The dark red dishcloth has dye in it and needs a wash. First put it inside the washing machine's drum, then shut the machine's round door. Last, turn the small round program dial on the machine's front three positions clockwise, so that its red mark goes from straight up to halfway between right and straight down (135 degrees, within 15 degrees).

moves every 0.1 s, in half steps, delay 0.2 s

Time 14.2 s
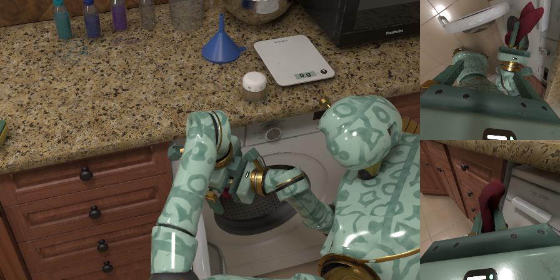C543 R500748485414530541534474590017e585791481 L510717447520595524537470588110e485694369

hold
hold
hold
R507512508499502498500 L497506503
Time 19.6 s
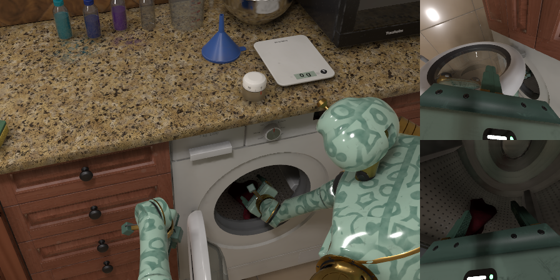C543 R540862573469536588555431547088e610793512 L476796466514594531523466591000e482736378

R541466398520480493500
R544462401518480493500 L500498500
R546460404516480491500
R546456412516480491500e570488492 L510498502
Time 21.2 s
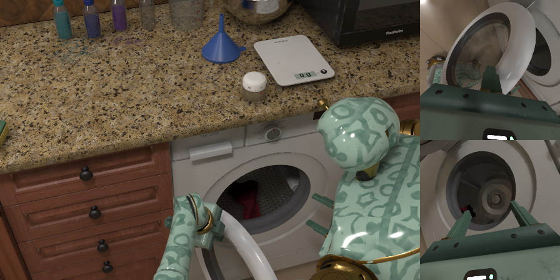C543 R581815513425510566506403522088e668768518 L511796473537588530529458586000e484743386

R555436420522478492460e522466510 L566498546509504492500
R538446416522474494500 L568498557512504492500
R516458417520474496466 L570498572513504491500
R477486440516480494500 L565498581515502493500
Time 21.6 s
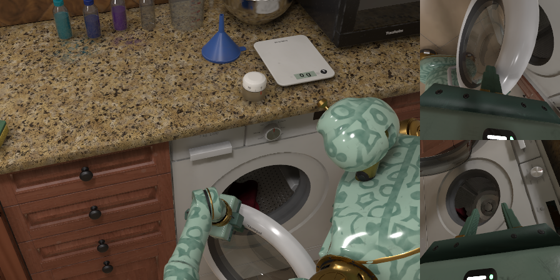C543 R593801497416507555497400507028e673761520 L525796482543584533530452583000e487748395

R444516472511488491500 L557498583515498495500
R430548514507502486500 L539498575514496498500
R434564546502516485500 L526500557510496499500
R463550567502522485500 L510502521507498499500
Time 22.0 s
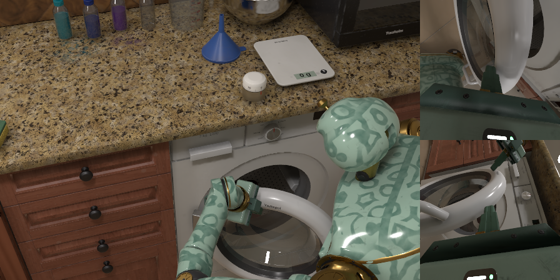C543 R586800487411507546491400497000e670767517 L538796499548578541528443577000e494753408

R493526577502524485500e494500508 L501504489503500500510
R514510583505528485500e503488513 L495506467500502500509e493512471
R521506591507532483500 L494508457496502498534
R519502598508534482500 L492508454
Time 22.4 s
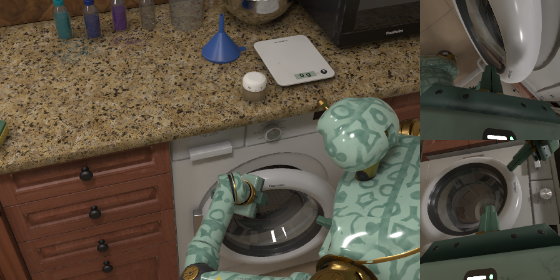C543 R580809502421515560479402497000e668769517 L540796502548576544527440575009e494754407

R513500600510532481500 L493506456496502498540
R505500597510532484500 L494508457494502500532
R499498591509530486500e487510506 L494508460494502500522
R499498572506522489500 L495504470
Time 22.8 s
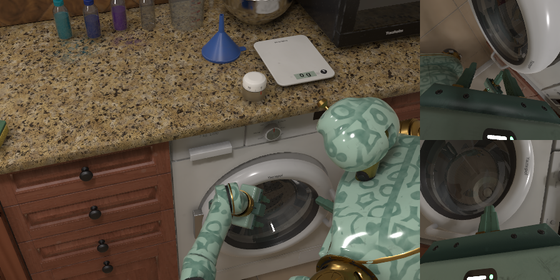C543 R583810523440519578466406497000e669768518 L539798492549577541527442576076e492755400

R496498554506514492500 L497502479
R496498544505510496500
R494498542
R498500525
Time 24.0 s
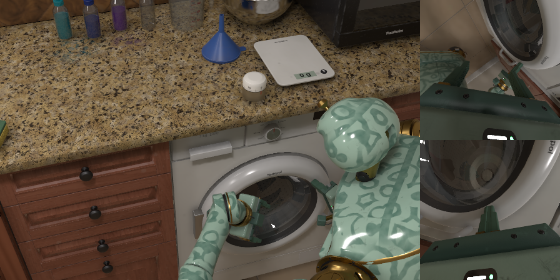C543 R582810536453519586459409497000e667770518 L538799487550578539528443577087e491755396

R463438442513504494500
R448424455516504494537e454554463
R441418472518506493500e439556473 L502500499
R440416486518510493530e428554475
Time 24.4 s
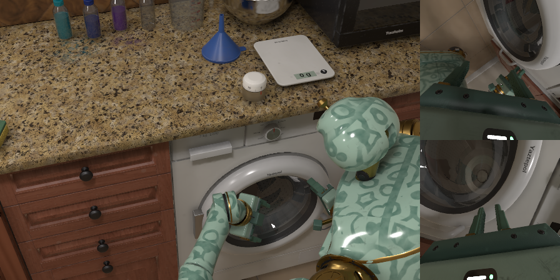C543 R575799526456514589455411491038e661779510 L538799487549578539528443577087e491755396

R441414493518512493500e418552476 L500498500
R442414497515512493500e408546479
R443412502512512489500e399542482
R447412503511510491500e395534486
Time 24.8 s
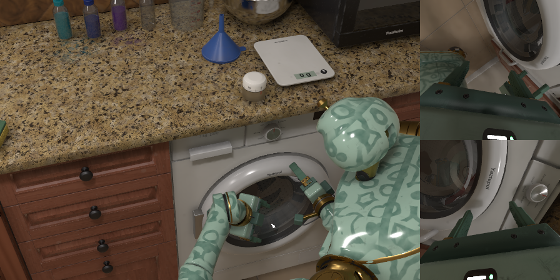C543 R562781522463505593449415484082e643791504 L538799487549578539528443577087e491755396

R456422504506508492500e403522489
R463434503505506493500
R477452501505504496500
R489470502502502499500 L502500499
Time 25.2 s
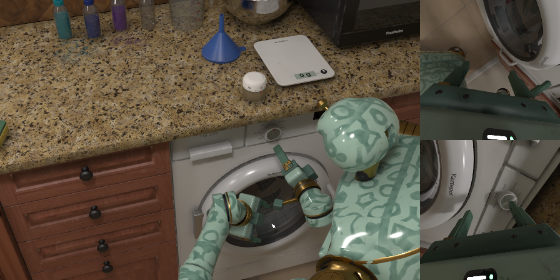C543 R551764523471502596442420484082e622796501 L538799487549578539528443577087e491755396

R496486501
R500494500500500500500
hold
hold
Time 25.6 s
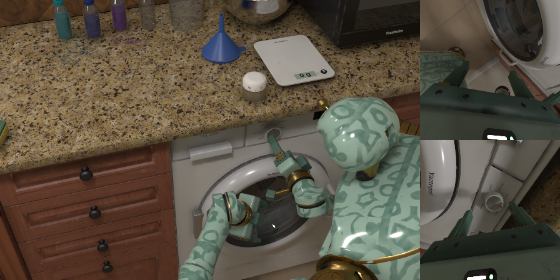C543 R549758524472502596440421484082e618796500 L538799487549578539528443577087e491755396

R497496508
R492492518503500500500
R485488529
R485488537501500502493
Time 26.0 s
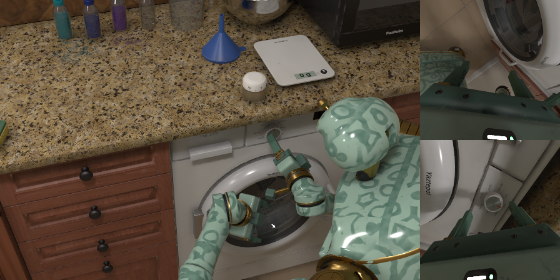C543 R548757526472501596440421483082e617796501 L538799487549578539528443577087e491755396

R487490540501502502500
R489496536
R492498528
R494498521
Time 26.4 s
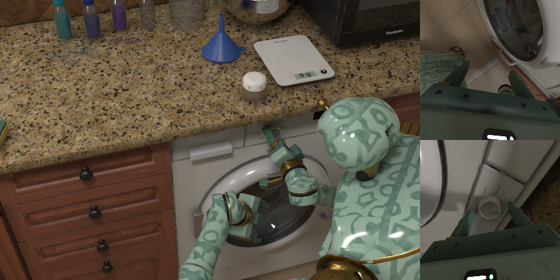C543 R544756534473500596441421483075e615795506 L538799487549578539528443577087e491755396

hold
R500498503500498500497
R502500499500498500460
R502500499500500500460
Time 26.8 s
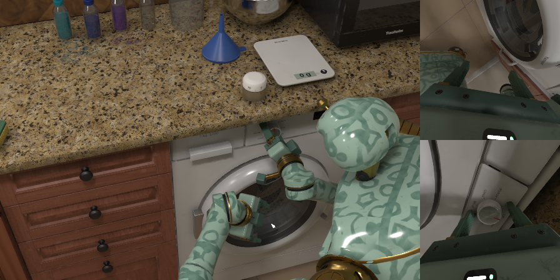C543 R544756537473500596441421483072e615794508 L538799487549577539528443577087e491755396

R499496498501500502460
R499496498501500502490
R499496498500500506490
R499496498494500527490
R499496498485500553500e501506483
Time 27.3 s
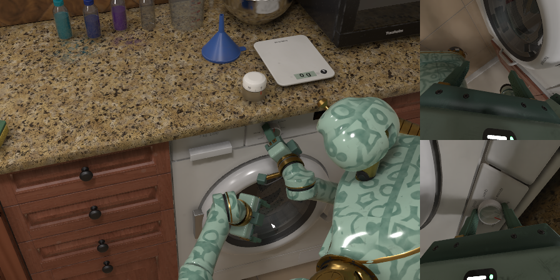C543 R544756537473500596441421483051e616794508 L538799487549578539528443577087e491755396

R500496500479500579500
R502498499474500595500
R502498499472500602500
R502498499470500606500e502510453
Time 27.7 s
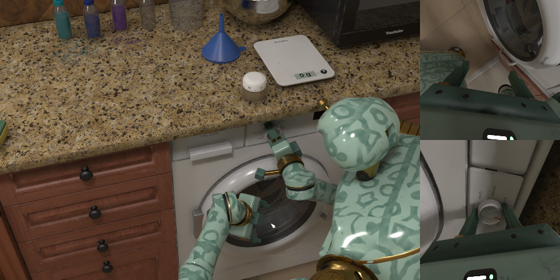C543 R544756537473500596479402494051e616796502 L538799487549578539528443577087e491755396

R502500499470500608500
R502500499470500608500
R500500500470502606500e502502451
R499502498471502604500
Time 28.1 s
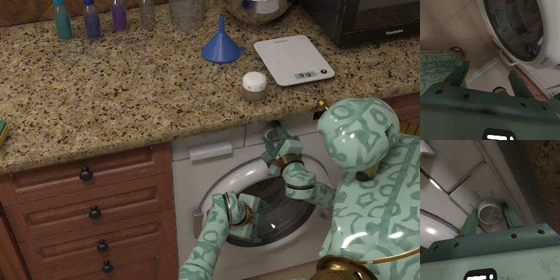C543 R544756537473500596554417515051e617798491 L538799487549578539528443577087e491755396

R499502498473500597500
R499502498475500588500e498502462
R499502498479500571500
R499502498485500553500
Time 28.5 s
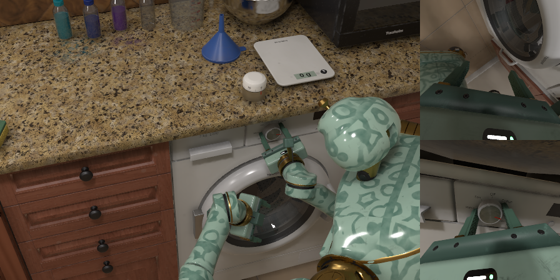C543 R544756537473500596594479527051e618798482 L538799487549578539528443577087e491755396

R499502498491500529500
R499502498497500508524
hold
hold
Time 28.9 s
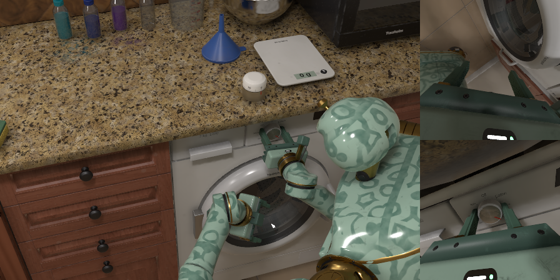C543 R544755537473500596595513527051e618798479 L538799487549578539528443577087e491755396

hold
R502498496
R504498489
R509500477500500500506
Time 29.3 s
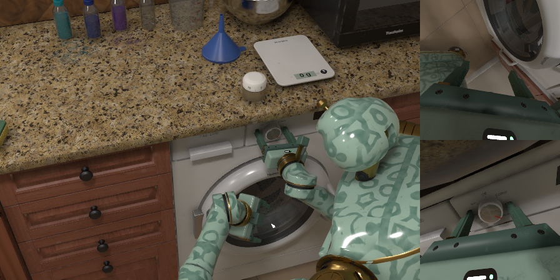C543 R544756536473500596595512527075e618798479 L538799487549578539528443577087e491755396

R513500454
R519498433500500500505
R521498426e525492465
R521500429e523492469
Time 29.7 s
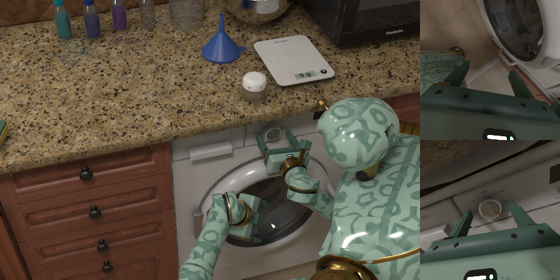C543 R546756529472501596595512527086e621797473 L538799487550578539528443577087e491755396

R517500446e517496480
R511498467e508498493
R505498485e501500502
R503498495500502500503e500500503
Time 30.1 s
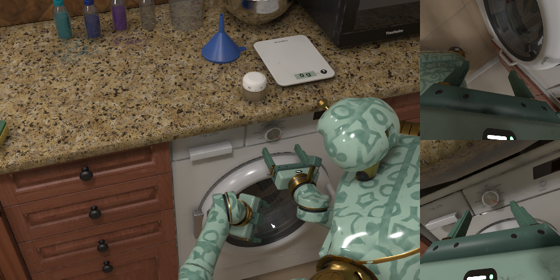C543 R549756516472501596595512527086e625796469 L538799487550577539528443577087e491755396

Re498500501
R500500500500500500500
hold
hold
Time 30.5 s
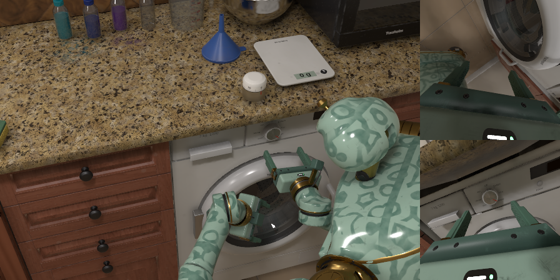C543 R550756515473501596596512527089e625796469 L538799487549578539528443577087e491755396

hold
hold
hold
hold
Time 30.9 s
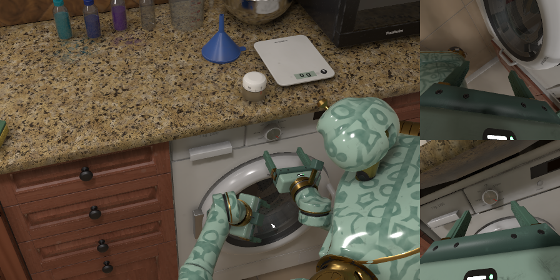C543 R550756515473501596596512527089e625796469 L538799487549578539528443577087e491755396

hold
hold
hold
hold
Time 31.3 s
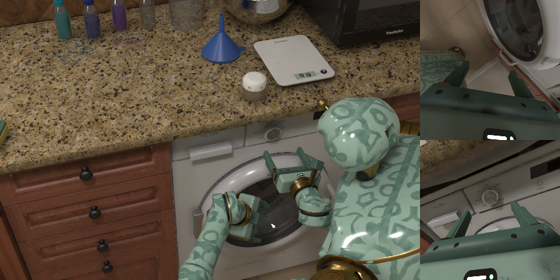C543 R550756515473501596596512527089e625796469 L538799487549578539528443577087e491755396

done
